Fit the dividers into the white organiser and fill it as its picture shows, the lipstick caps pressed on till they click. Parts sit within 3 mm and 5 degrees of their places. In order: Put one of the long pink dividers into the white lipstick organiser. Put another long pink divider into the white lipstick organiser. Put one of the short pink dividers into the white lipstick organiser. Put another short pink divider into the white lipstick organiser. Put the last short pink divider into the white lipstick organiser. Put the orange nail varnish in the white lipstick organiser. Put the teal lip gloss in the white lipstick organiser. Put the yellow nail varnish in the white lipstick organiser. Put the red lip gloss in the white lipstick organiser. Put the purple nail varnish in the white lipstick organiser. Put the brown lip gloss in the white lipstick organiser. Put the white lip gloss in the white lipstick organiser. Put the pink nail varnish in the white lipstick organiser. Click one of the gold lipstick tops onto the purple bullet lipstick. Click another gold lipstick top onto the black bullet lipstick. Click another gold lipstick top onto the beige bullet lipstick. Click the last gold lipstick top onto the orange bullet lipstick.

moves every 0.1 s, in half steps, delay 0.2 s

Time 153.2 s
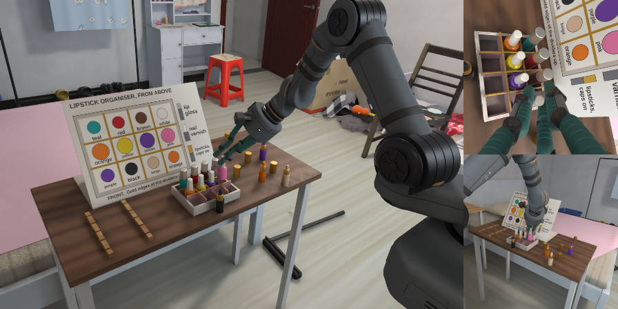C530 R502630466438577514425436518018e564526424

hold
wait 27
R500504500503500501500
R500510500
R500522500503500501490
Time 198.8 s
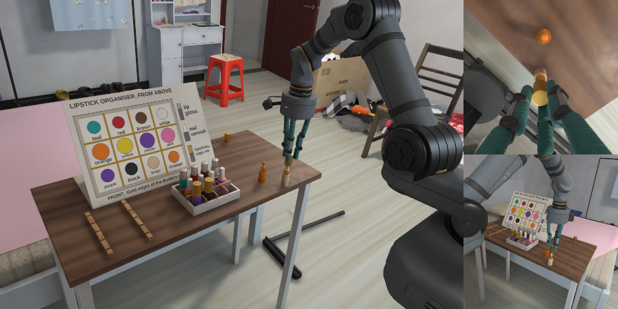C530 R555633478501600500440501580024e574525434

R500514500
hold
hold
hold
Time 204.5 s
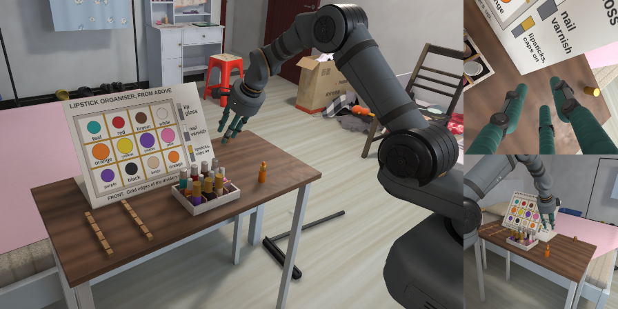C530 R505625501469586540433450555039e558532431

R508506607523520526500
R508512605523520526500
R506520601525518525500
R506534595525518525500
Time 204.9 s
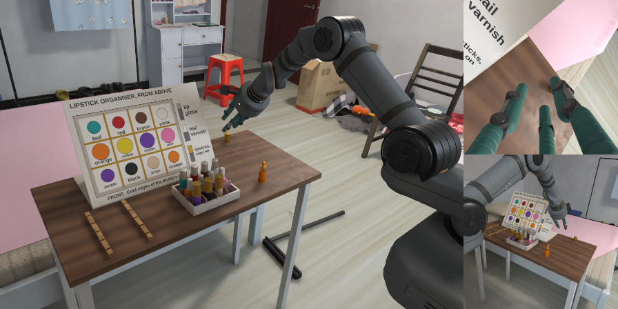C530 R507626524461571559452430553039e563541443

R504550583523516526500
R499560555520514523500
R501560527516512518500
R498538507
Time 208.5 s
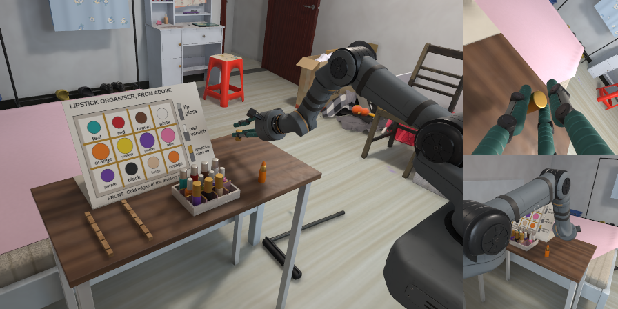C530 R519637527436546561467411531027e584551457

R544482410498460501490e570470506
R543480408498462501504
R545480407498462501500
R542482412498464501490
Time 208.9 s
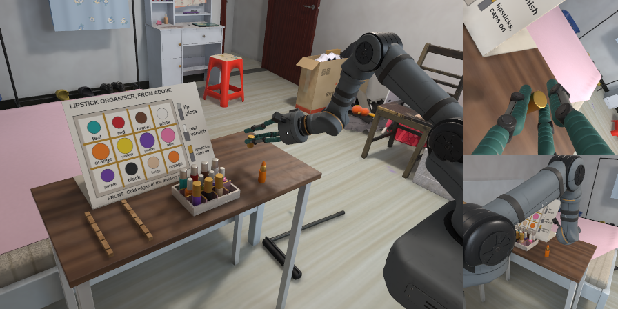C530 R528633507421546542459411521027e598543457

R535486429498468501500
R523490450498476501504
R511496477
R502500493
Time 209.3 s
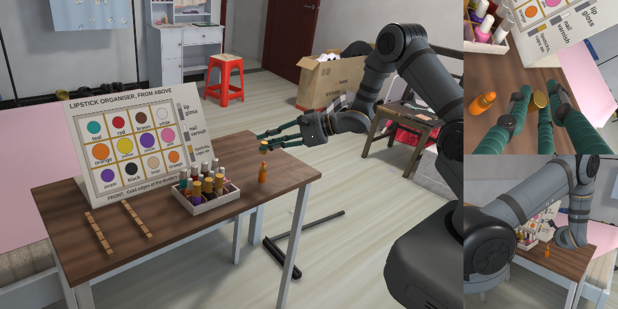C530 R537629490414546522456411512027e608539457

hold
hold
hold
R500500500500500500490
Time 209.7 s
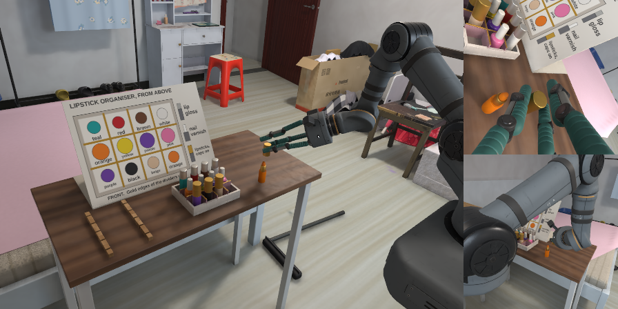C530 R537629488413546519456411511027e608539457

hold
R500500500500500500504
hold
hold
hold
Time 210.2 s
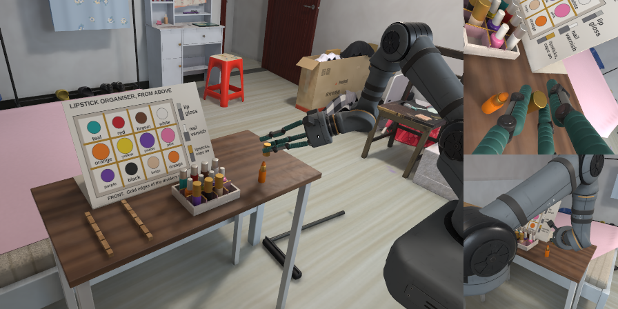C530 R537629488413546519456411511027e608539457

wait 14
R500482500
R498464494
R494460475500500500490
R489474460
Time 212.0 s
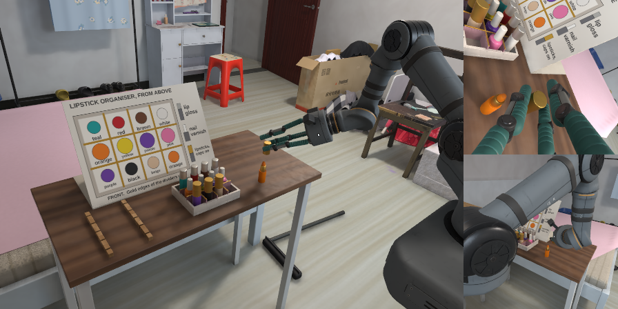C530 R537625488413546519455411511027e609536455

R489516466500500500504
R492556482
R496564495
R499552498500500500490
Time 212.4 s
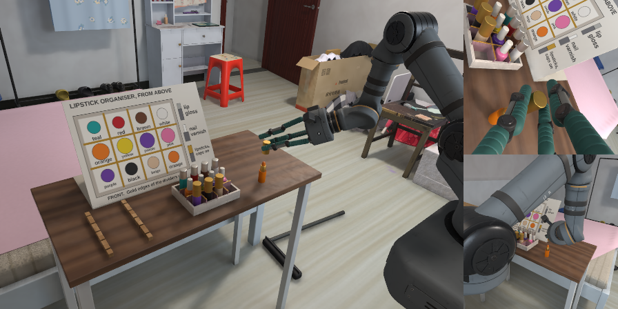C530 R535629481413546519455411511027e605536454

R501534497500500500504
R502522499500500500490
R500512500500500500494
hold
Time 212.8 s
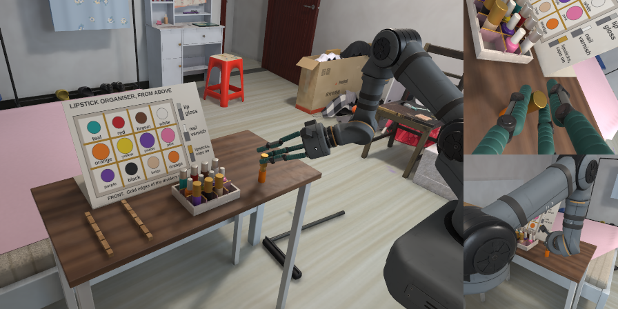C530 R535636481413545519456411511027e604544458

hold
R500500500500500500504
hold
R500500500500500500490
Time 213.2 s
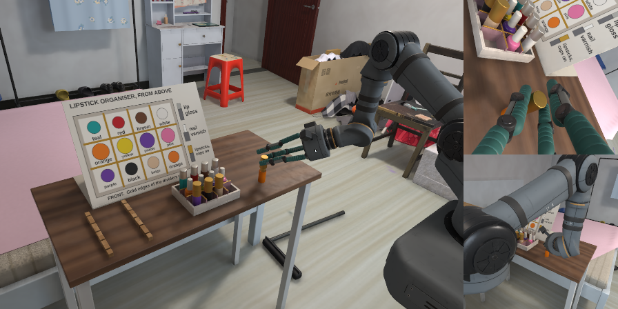C530 R535636481413545519456411511027e603545459

hold
R500500500500500500504
hold
hold
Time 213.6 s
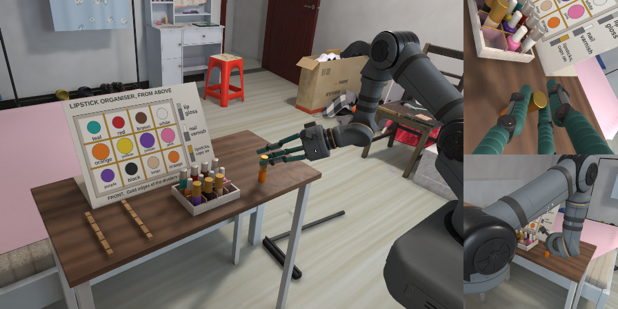C530 R535636481413545519456411511027e603545459

R500510500
R500520500
R500520500500500500490
R500514500
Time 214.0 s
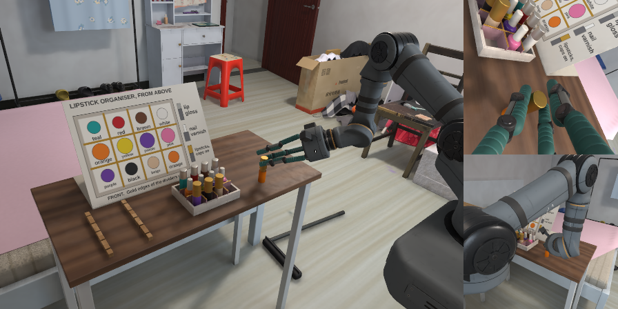C530 R535638481413545519456411511027e603547459

R502510499
R501510502499500498504
hold
hold
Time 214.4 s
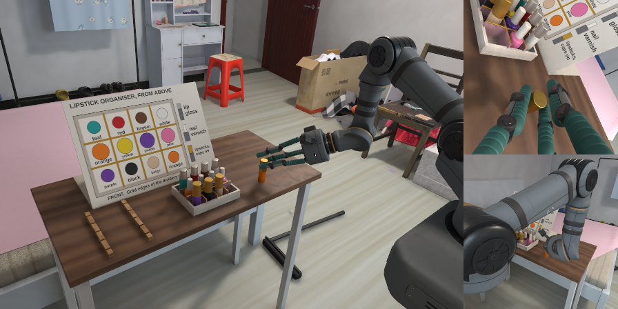C530 R535639481413545519456411510027e603548460

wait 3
R500508500
R500494500
R497478497
R477454482500494500500
R456444464500490500500
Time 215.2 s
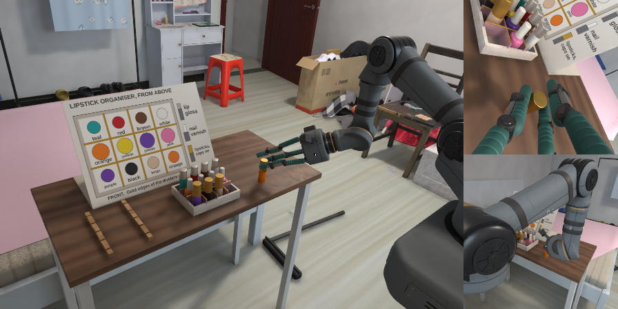C530 R535638481413545519456411511027e603545459

R434452446500488500500
R422464435500488500500
R418470430500486500490
R421476434500486500500
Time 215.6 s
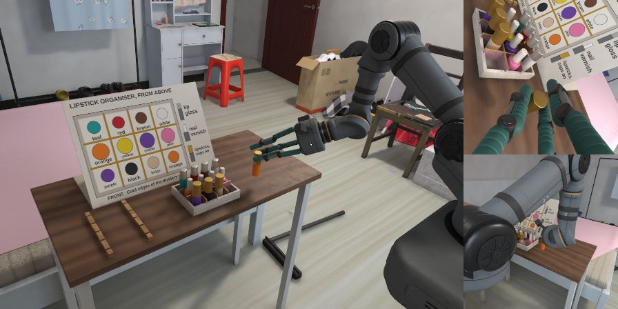C530 R525628472412546513455411508027e594536451

R438500447500488500500
R459522465501492502504
R480522484
hold
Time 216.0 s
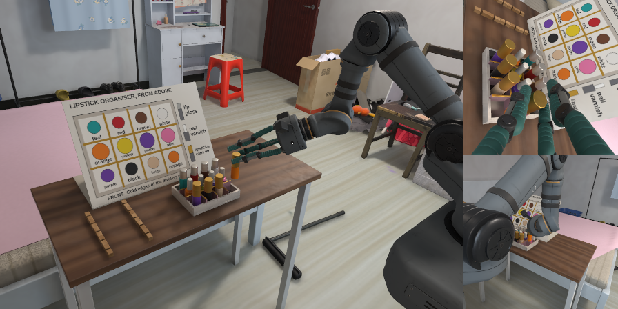C530 R509627459411546505454411503027e583535446

hold
hold
hold
R500500500500500500490
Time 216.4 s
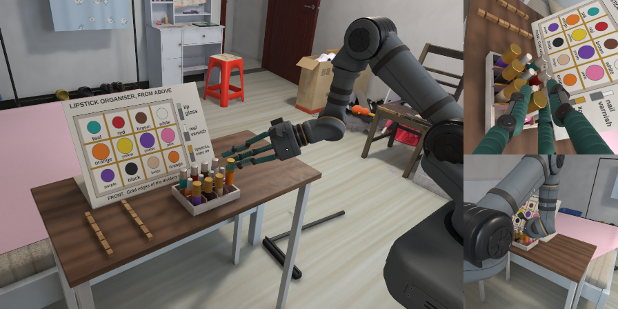C530 R508628458411545504455411503027e582537446

hold
R500500500500500500504
hold
hold
